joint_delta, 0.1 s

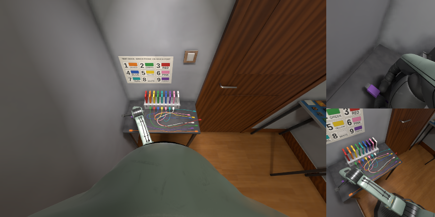R joints -24 11 91 1 -66 24, 597 265 799, -9 24 -97, 99 9 -7, 1, tips 22 41 129, 25 69 131, 8 53 79, -14 51 70. Torso joints 674. Base. Camera 103 2 1644, 58 1 -82, 2 -100 0

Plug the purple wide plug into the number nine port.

R500492530462476563499t500504498i501496498m500501500r500500499 B500500500
